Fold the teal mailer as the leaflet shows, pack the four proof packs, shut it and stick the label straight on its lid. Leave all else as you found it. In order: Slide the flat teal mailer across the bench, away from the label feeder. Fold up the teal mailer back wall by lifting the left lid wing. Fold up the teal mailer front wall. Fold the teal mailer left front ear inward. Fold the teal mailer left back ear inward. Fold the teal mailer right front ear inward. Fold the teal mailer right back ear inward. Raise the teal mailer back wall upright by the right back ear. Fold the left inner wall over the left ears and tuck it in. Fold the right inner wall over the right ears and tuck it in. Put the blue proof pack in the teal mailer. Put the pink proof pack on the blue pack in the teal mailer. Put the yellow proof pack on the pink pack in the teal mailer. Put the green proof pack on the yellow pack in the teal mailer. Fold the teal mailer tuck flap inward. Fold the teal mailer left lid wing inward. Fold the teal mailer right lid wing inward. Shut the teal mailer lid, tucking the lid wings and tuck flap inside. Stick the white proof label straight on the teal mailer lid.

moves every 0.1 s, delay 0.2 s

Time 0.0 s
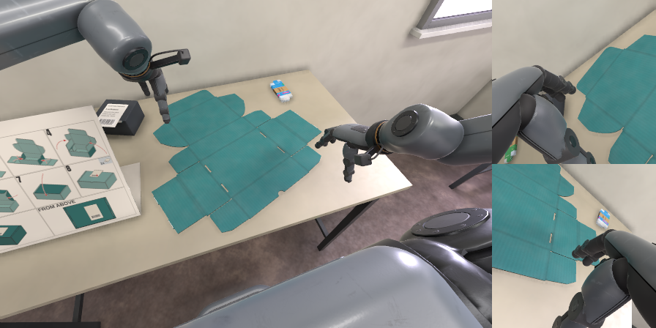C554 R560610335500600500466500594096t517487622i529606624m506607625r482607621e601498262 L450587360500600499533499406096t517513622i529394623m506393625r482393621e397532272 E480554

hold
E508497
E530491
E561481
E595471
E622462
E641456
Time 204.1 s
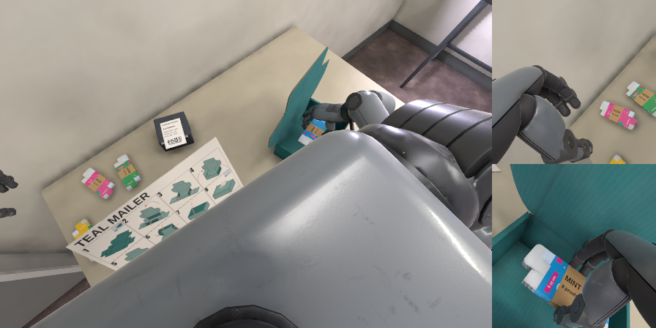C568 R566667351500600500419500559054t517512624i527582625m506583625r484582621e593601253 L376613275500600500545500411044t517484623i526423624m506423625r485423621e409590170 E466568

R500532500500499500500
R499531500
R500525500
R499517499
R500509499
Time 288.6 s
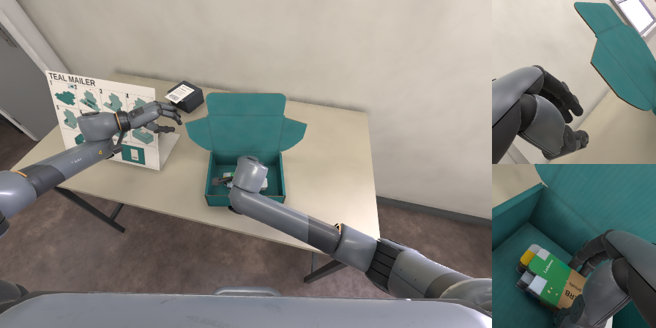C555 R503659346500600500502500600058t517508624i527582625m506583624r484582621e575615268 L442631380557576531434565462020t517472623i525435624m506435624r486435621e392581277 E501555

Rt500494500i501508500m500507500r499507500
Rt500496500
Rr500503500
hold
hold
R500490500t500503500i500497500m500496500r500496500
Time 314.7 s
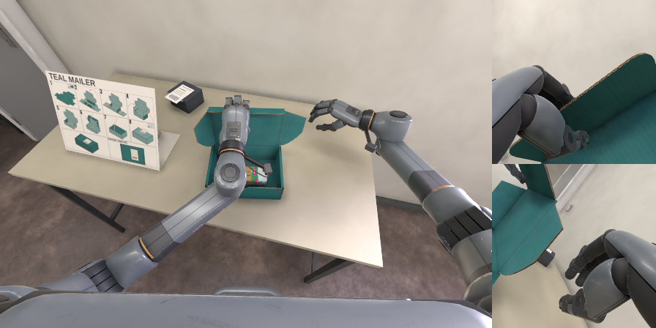C555 R565630384446576535435436541022t516527624i525566625m506566624r486566621e603594276 L500605368504546589499589454015t517472623i525441625m506440625r486440621e429619258 E501555

Lt500496500i500499500m500505500r501506500
Lt500496501i500498500m500500499r500501500
Lt500496500i500498500m500498500
Lt500495500m500498500
Lt500494500
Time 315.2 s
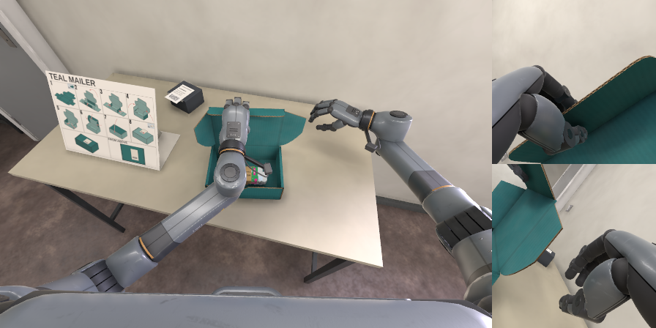C555 R565630384446576535435436541022t516527624i525566625m506566624r486566621e603594276 L500605368504546589498589454006t517466624i524443625m506445624r487446622e429619258 E501555

Lt500495500
Lt500499500i500501500r500502499
Lt501491496i500506498m500503499r500503499
Lt502483493i499511496m500506498r500504498
Lt503478490i499512495m500507497r500504498
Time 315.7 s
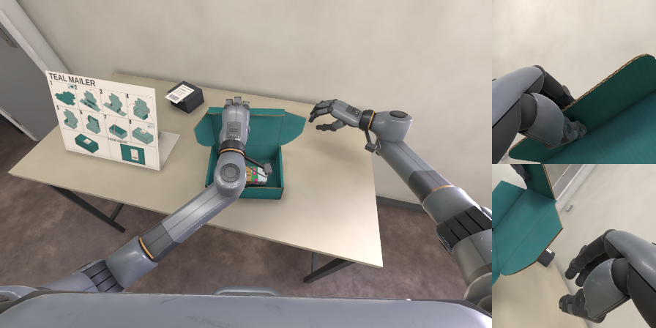C555 R565630384446576535435436541022t516527624i525566625m506566624r486566621e603595276 L500605368504546589498589454002t517462624i524443625m506444625r487445622e429619258 E501555

Lr500504498
Lm500506497
hold
hold
L500502507501500500500
L500505514502500500500
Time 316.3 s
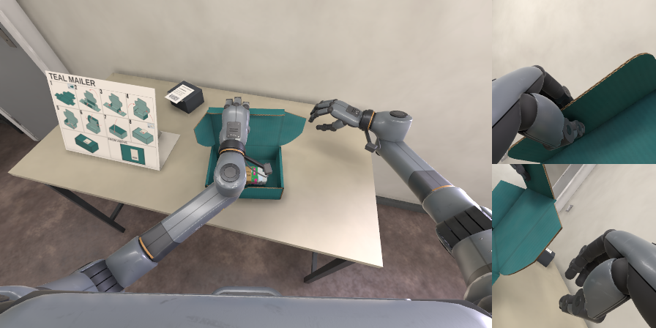C555 R565630384446576535435436541022t516527624i525566625m506566624r486566621e603594276 L500605368504546589498589454000t517459623i524446624m506445624r487445621e429619258 E501555

L500507517502500499500
L500508516502500499500
L500512510505500499500
L500515504508500500500
L500518501510500500500
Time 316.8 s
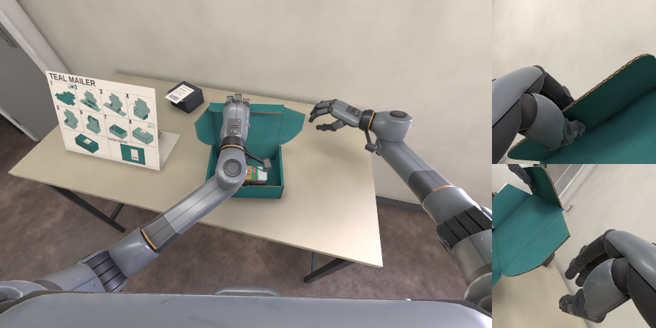C555 R565630384446576535435436541022t516527624i525566625m506566624r486566621e602595276 L500607374504543590498590457000t517459623i524445624m506445624r487445621e429618263 E501555

L500518500509500499500
L500514500505501499500
L500510501
Lt503480492i499513495m500509496
L500508501498500500500
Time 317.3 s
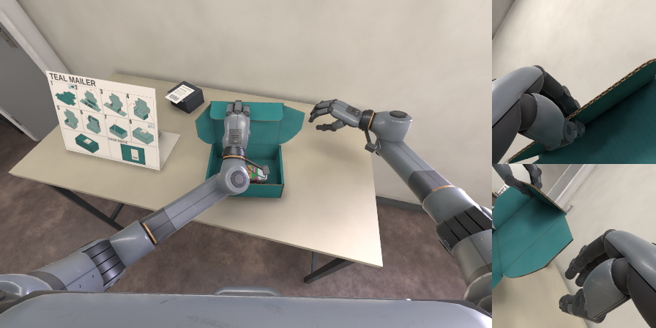C555 R565630384446576535435435541022t516527624i525566625m506566624r486566621e603595277 L500611375504527596499596473000t517459623i524444624m506443624r487445621e428615268 E501555

hold
hold
R500500504
R499500506500499500500
R489500506500494500500
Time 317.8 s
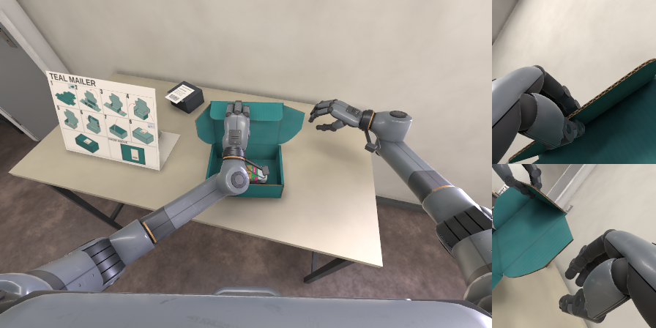C555 R565630384446576535435435541022t516527624i525566625m506566624r486566621e602595277 L500612375504526596499596474000t517459623i524444624m506443624r487444621e428615269 E501555

R479500504499490500500
R474500504499489499500
R475500502500488499500
R481498492500487500500
R487497481500487500500
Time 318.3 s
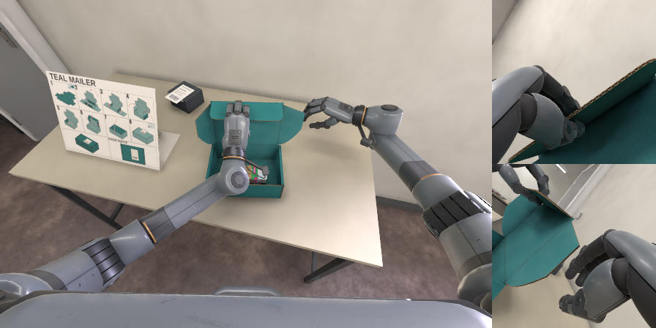C555 R557630386442577528431436533022t516527624i525566625m506566624r486566621e597592284 L500612375504526596499596474000t517459623i524444624m506443624r487444621e428615268 E501555

R492496478500488500500
R492497479500491500500
R490498481499498500500
R488498481499506500500
R484498482500512500500
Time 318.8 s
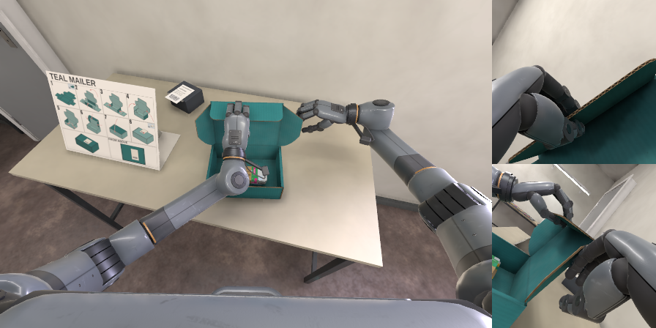C555 R550628377438577515425436517022t516527624i525566625m506566624r486566621e597591286 L500612375504526596499596474000t517459623i524444624m506443624r487444621e427615268 E501555

R482498483501516501500i500501500
R483498488500517501500
R486499492500517501500i500502500
R487499495500516500500
R488500496500515500500i500503501
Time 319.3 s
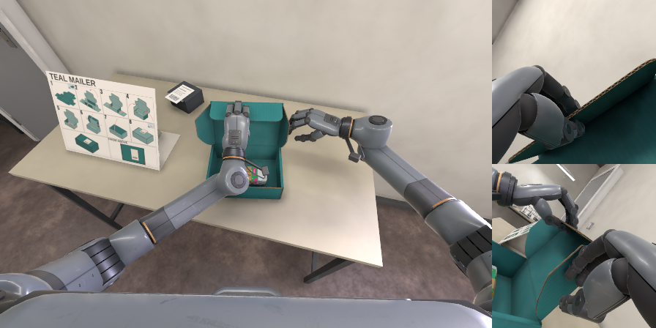C555 R542627368442577527431436533022t516527624i525564624m506566624r486566621e607597267 L500612375504526596499596474000t517459623i524444624m506443624r487444621e427615269 E501555

R488500497500515500500i500503501
R487500498500516500500i500503501
R487500499500516500500i500503501
R488501499500514500500
R492501500500509500500i500503501
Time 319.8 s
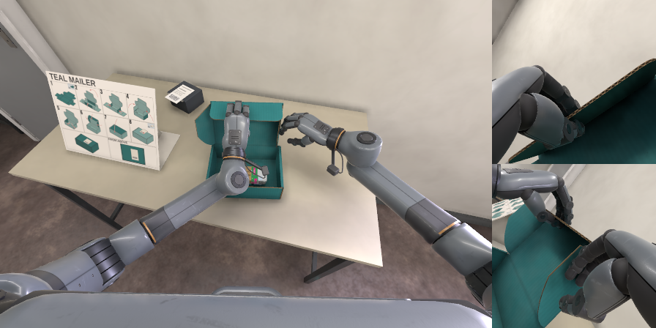C555 R536626366453577543443436552022t516527624i525565624m506566624r486566621e609599257 L500612375504526596499596474000t517459623i524444624m506443624r487444621e427615269 E501555

Ri500503500
hold
hold
R505501503500494500500
R510501504500488500500
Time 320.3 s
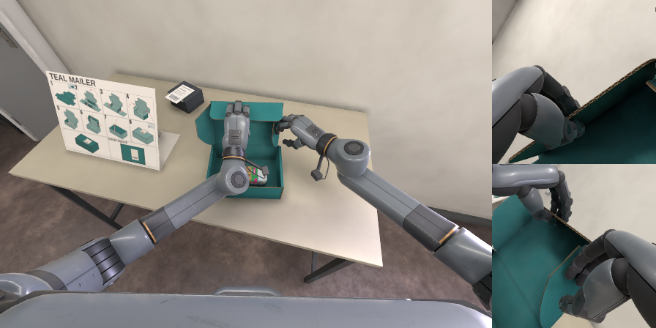C555 R533627366459577549451436559023t516527624i525566625m506566624r486566621e610599255 L500612375504526596499596474000t517459623i524444624m506443624r487444621e427615269 E501555

R512501505500486500500e493506505 Lt503481492m500510496
R512501505500486500500e494503509
R512501505500486500500e496498513
R512501506500486500500i500501500
R512501508500486500500
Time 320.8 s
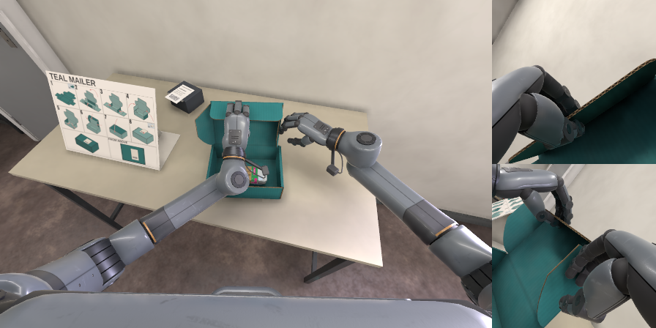C555 R538627367451577541440436549023t516527624i525567625m506566624r486566621e608601257 L500611375504526596499596474000t517459623i524444624m506443625r487444621e427615269 E501555

R512502510500486500500
R513502511499486500500i500500501
R513502511499487500500
R512502512500490500500i500499500
R510503512500494499500i500499499
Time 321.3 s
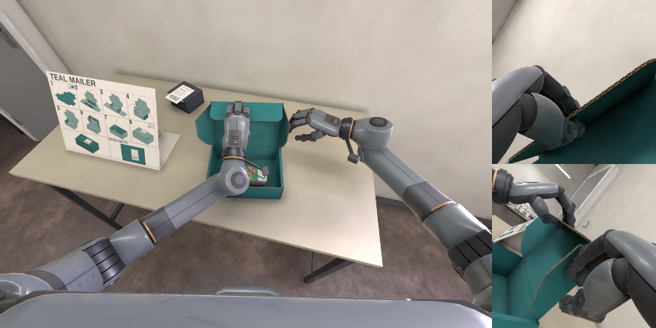C555 R544627370441576527430436531023t516527624i525568625m506566624r486566621e605597269 L500612375504526596499596474000t517459623i524444624m506443625r487444621e428615269 E501555

R507502509500497499500i500499499
hold
hold
hold
hold
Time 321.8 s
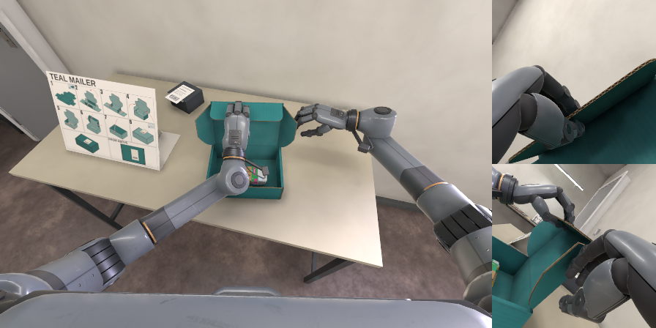C555 R549628374439576520427436523023t516527624i525566624m506566624r486566621e602595277 L500612375504526596499596474000t517459623i524444624m506443625r487444621e428615268 E501555

hold
R499502502
hold
R499502502
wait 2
L500501501500500500500
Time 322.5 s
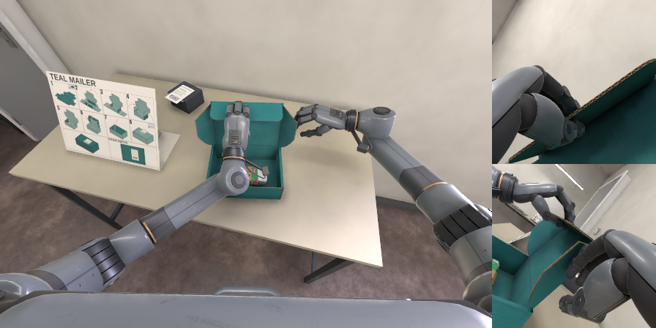C555 R548628374439577520427436523023t516527624i525566624m506566624r486566621e602595278 L500612375504526596499596474000t517459623i524444624m506443625r487444621e428615269 E501555

hold
hold
hold
hold
L500500501500500500500
hold
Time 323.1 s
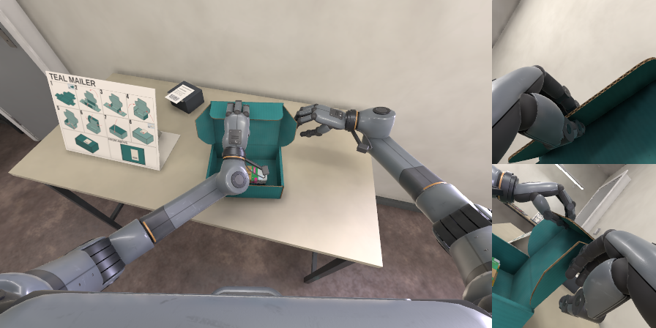C555 R548628374439577520427436523023t516527624i525566624m506566624r486566621e602595277 L500611375504525597499597475000t517459623i524445624m506444624r487445621e427615268 E501555

hold
hold
hold
R504494495500498502500t501496500i500504500m500504500r500504500 Lt502488496i499507497m500505498r500502499
R508486489501496503500t501490500i501510500m500510500r499510500 Lt500498500i500501500m500501500r500501500
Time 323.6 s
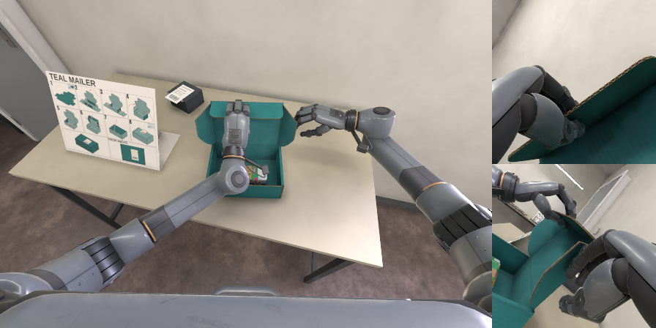C555 R548628374439577520427436523023t516527624i525566624m506566624r486566621e602595277 L500610375504525597499597475000t517459623i524445624m506445624r487445621e427615269 E501555

R512476485501495504500t500485500i501515500m500515500r499515500 L500501499495500500500t500501500i500499500m500499500r500499500
R512467486501494505500t500483500i502517500m500517500r499516500 L500499498490500500500t500501500i500498500m500498500r500498500
R505462497500495503500t500482500i502518500m500518500r499516500 L500495497485500500500t500502499m500498499r500498500
R497461510499497499500t500482500i502517500m500517500r498517500 L499490496483500500500t500502500i500498500m500498500r500497500
R493468516499498498500 L498484491482499500500t500508500i501493500m500493500r499492500
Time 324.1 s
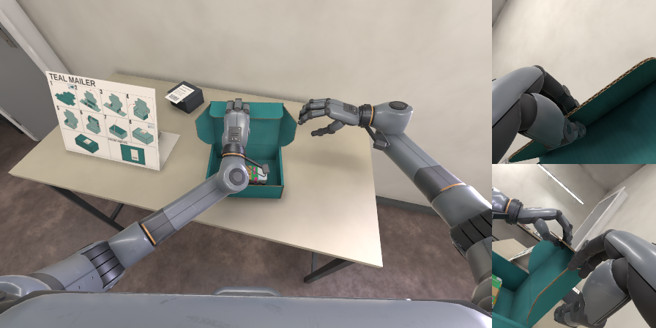C555 R553616368433572516430431517057t517511624i527584625m506584625r484583621e606592274 L500610375504534594498594466002t517461624i524442624m506442625r487443621e427616267 E501555

R494478514500499498500 L497478485483499500500t500514501i501485500m500487500r499490499
R497489507500500499500 L494471473486501501500t500518500i502482500m500484500r499486500e507507480
R500496502 L489469466491503501500t500519500i502482500m500483500r499484500e493503482
L482476470496508500500t500519500i502484500m500483500r498482500
L476485481500514499500t500519500i502484500m500483500r498481500
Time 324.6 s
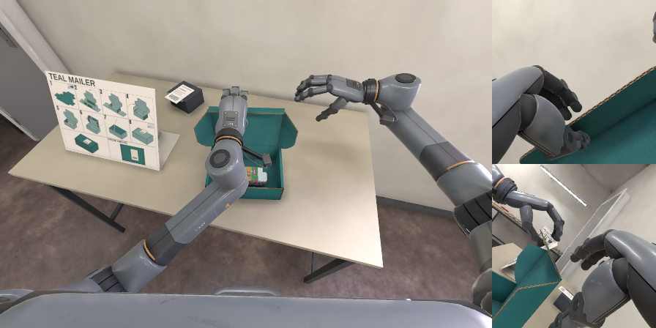C555 R550604373434574514427433516086t517495624i528598625m506598625r483598621e606586280 L498599365505560580498580440034t517477624i526426625m506427624r485430621e433621255 E501555

L474493491503517499500t500519500i502483500m500482500r498481500
L475497496505517498500i501489500m500488500
L477499499505518498500
L478501500504518498500
L478502501504518499500r500499500
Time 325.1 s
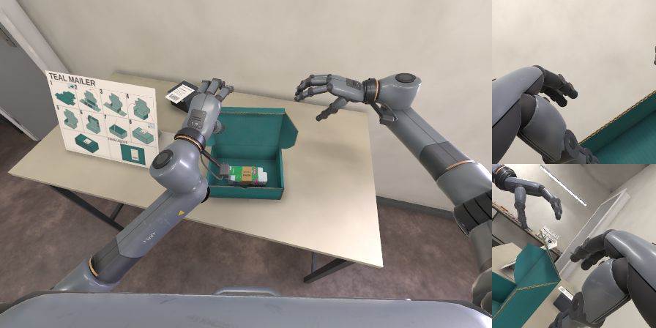C555 R551604373434574514428433516086t517495624i528598625m506598625r483598621e607586281 L487593357527557577484582445084t517504624i528403625m506403625r483403621e415616246 E501555

L478503503503518499500
L478503505502518500500
L479503507502518501500
L480504509501519502500
L481505511499519503500
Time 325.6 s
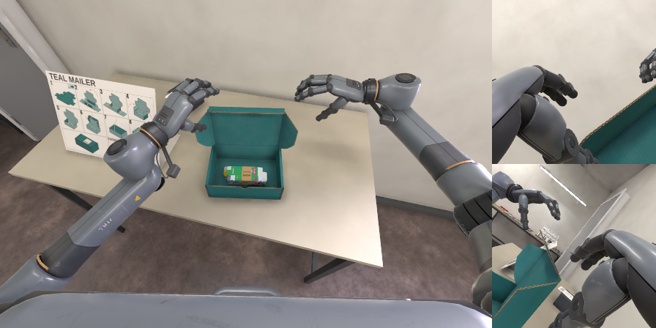C555 R551604373434574514428433516086t517495624i528598625m506598625r483598621e606586281 L476594358553552567468585459086t517505624i528402625m506402625r483402621e400607242 E501555

L482505514498518504500e485477528
L483506516497517505500e489477532
L484507517497517506500
L485507518496517507500
L485507518496516508500
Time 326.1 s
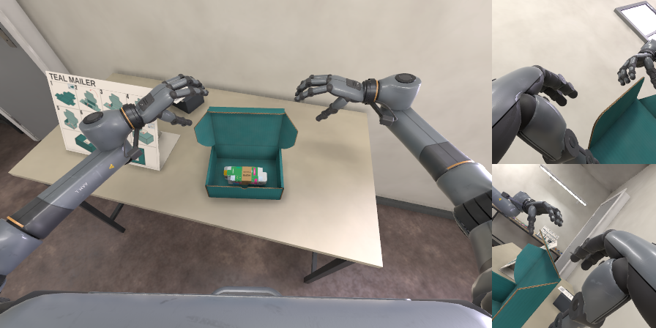C555 R551604373435574514427433516086t517495624i528598625m506598625r483598621e606586281 L467598364568558545450582471086t517505624i528402625m506402625r483402621e391595255 E501555

L485507518496516508500
L485507518496516508500
L486507517496516508500
L489506514496513507500
L492504510497509505500
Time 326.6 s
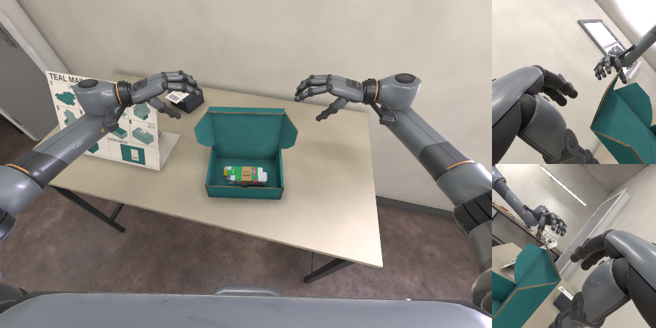C555 R551604373435574514427433516086t517495624i528598625m506598625r483598621e606586281 L458602373569570519432572484086t517505624i528402625m506402625r483402621e393583276 E501555

L496502505499505503500
hold
hold
hold
hold
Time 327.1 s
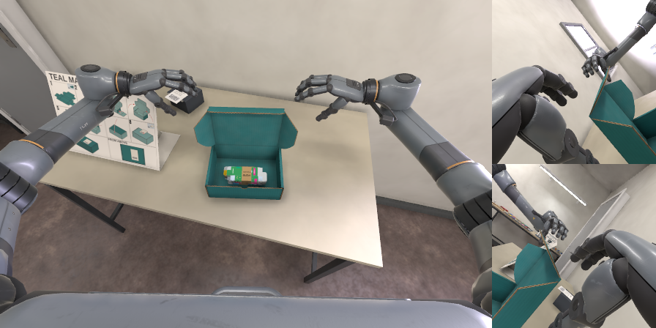C555 R550604373434574514428433516086t517495624i528598625m506598625r483598621e606586281 L456604377567574509427567490086t517505624i528402625m506402625r483402621e399578288 E501555

hold
R500499499 L500500500
R500499498 L500500500
hold
hold
hold
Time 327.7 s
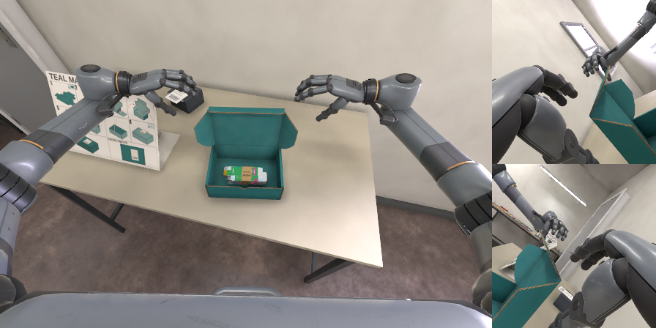C555 R551604373434574514428433516086t517495624i528598625m506598625r483598621e607586280 L456604377566574509426567490086t517505624i528402625m506402625r483402621e399578288 E501555

R492502498 L508503498
R484505495 L515506494
R480507493 L518507492
R480507494 L518506492
R480507494 L518506493
R480506495 L518507493
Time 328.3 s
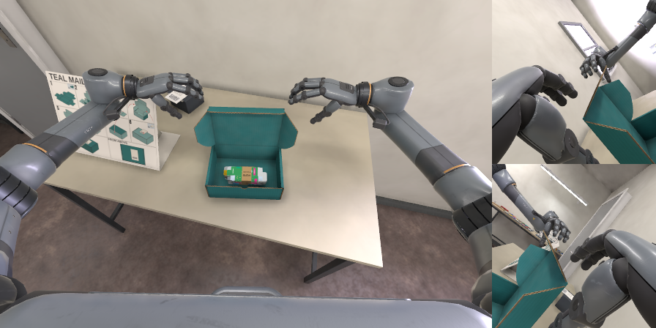C555 R545605371435574514427433516086t517495624i528598625m506598625r483598621e606587279 L461606375566574509426567490086t517505624i528402625m506402625r483402621e399580287 E501555

R481507496 L518508494
R482507497 L518507496
R483507497 L517507496
R483506497 L517506496
R484505497 L516505496
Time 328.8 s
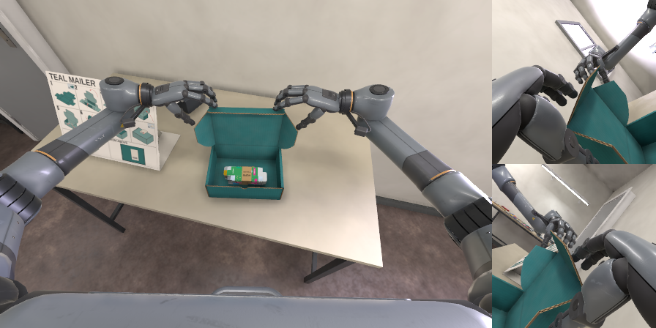C555 R535609369435574514427433516086t517495624i528598625m506598625r483598621e604591279 L470610372566574509426567490086t517505624i528402625m506402625r483402621e399583285 E501555

R483503496 L516503496
R483503496t500501500 L516503495
R484503497t500502500 L515502495
R490502498t500503500 L509502497t500498500
Ri500499501 Lt501497500
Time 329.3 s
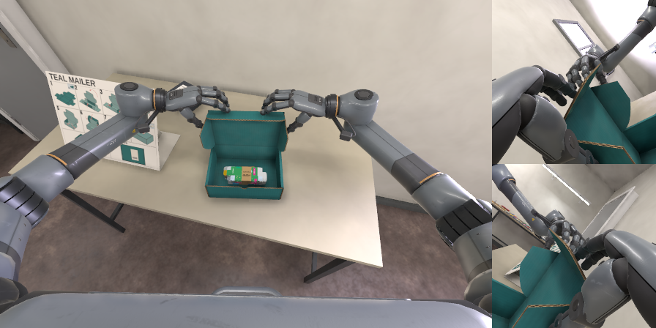C555 R526611368435574514427433516088t517494624i528598624m506598625r483598621e602593279 L479612369566574509426567490087t517506623i528402625m506402625r483402621e401585285 E501555

Rt501504500
Lt501496501
Rt501504500i500498500
Rt501505501 Lt500496501
R499500500 Lt500496501
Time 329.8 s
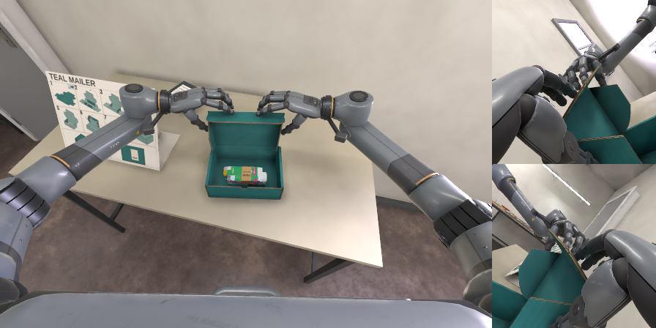C555 R524612367435574514427433516088t516494623i528599625m506598625r483598621e602593279 L481612369566574509426567490087t517506623i528402625m506402625r483402621e401586285 E501555

Lt500496501
hold
R500504498t501505502 L501504499t500496501
R500508495 L501508496
R500510487 L500510488t500496500
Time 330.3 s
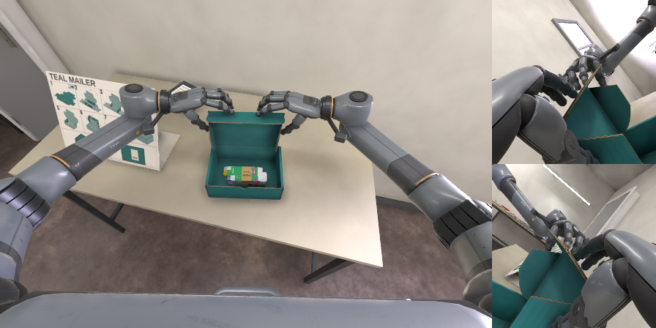C555 R524612367435574514427433516087t517494623i528598625m506598625r483598621e602593279 L481612369566574509426567490086t517505624i528402625m506402625r483402621e401586285 E501555

R499511480i500497501 L500510480
R499511477 L500511476
R499511476e506509479 L499511476t501498500
R499512477t501502500 L499512476
R499513478 L500513477t502499500
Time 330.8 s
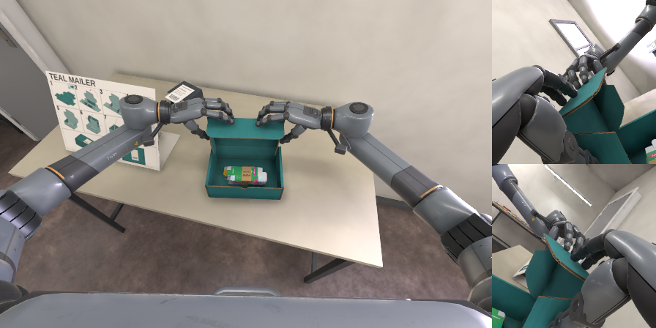C555 R523616359434574515428433516085t517497624i528598625m506599624r483598621e605596272 L481617361566574509426567490085t516503623i528402625m506401624r483402621e398588279 E501555

R499514479r500496500 L500514479t502499501
R499516480t500505501i500498500m500496501r500495500 L500515480t502500501m500503501
R499517481 L500517480
R499518482m500496501 L500518481m500504501
R499520483 L499520483m500504501
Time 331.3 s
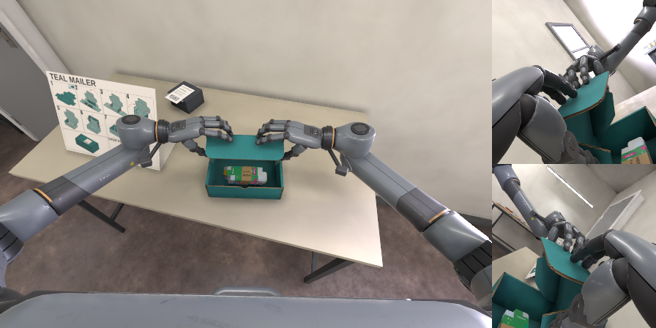C555 R523622348434574515428433515084t517498624i528596625m506600624r483595621e607599262 L481622349567574510427568490087t517504624i528402625m506400624r483402621e393590270 E501555

R500519485t501502500 L499520486m500504501
R500513492 L500514492m500504501
R500505498
Rt500494499i500503500m500499500r500505500 Lt500499500
Lt499500500
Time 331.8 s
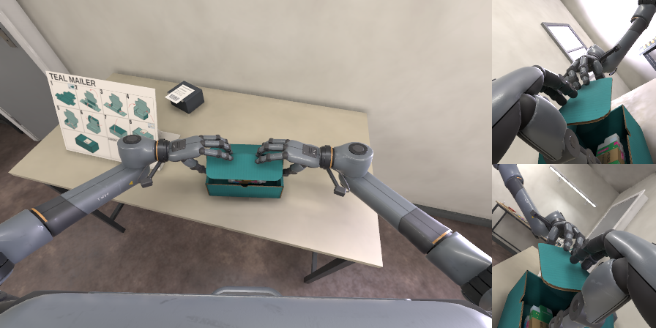C555 R523630339435574515427433515079t517501625i528595625m506598625r483593621e608602254 L481630341567574509427568490086t518504624i528402625m506401625r483402621e392593262 E501555

Rt500499499i500499499m500500499r500499499 Lt499501499m500503500
Rt500503500m500500499 L500496504
Rt500504500i500497500m500499500r500496500 L500492507500499500500
Rt500503501m500497501r500498500 L494497513500494499500t499501500
Rt500505501i500498501m500496501 L487506517500489500500m500499500
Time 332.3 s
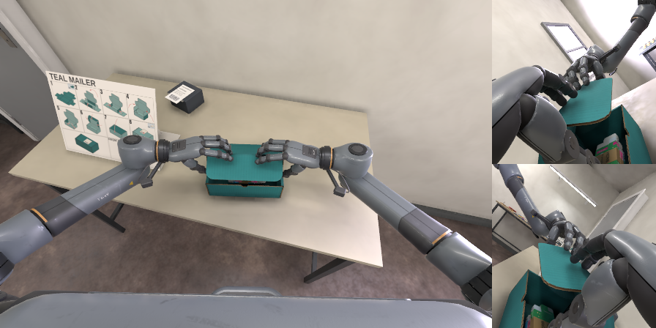C555 R523631339435574514427433516082t517499624i528595625m506599624r483594621e608602254 L481630341567574509427567490085t517504623i528402625m506403625r483402621e392593263 E501555

L484511519500486500500m500498500
L485513520500487500500
L490520520500491501500m500498500
R501499500 L498523518i500502501
R504493500500502500500 L501516511i500502501
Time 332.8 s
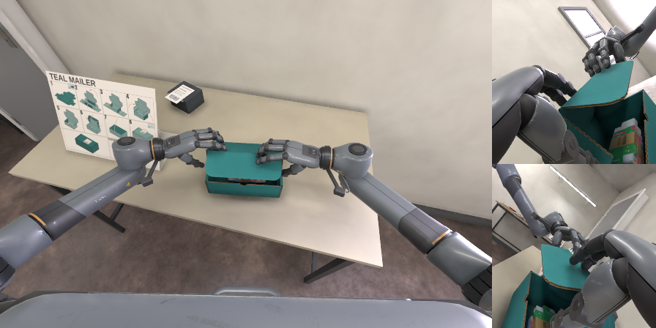C555 R523630339435574514427433516075t517504625i528593625m506598625r483592621e608602254 L475633350564574521430568477087t517505623i528401624m506403625r483402621e393595260 E501555

R508486501499504500500t500502500i500499500m500498500r500501500 L500507504i500504501
R509485501498510499500t500503500i500498500 Li499506501
R507488502497516498500t500496499i500502499m500500499
R505491502497518497500t500512500i500493500m500495500 Li499506501
R504492503497518497500t500496499i500501499m500498500 Li499506501
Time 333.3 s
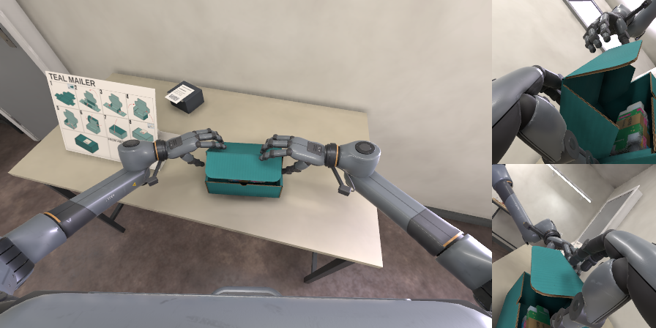C555 R525626339436575518428434522071t517506625i528592625m506595625r483592621e611599251 L474639355564574523431568475088t517505623i529399624m506402625r483402621e396598263 E501555

R504494504497518498500t500506500i500496500m500496500 Li499506501
R504495504497519498500t500491499i500504500m500501500 Li499506501
R503494504496519497500i500502500m500501500 Li499506501
R502494503496518497500m500501500
R501495504497517497500 Li499506501
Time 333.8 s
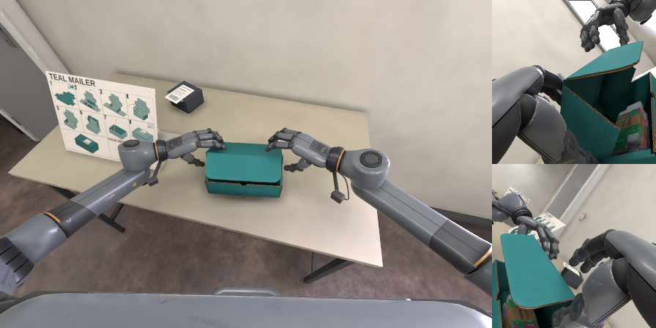C555 R528622341449579533438439549067t517508624i527590625m506592624r483593621e618592244 L474639355563574523431567475087t517505623i528401624m506402625r483402621e396598263 E501555

R502495504497517498500
R504494505497518497500e507452531
R504496504496518496500e501472522
R503498503495518496500e497488518
R502497503495518496500
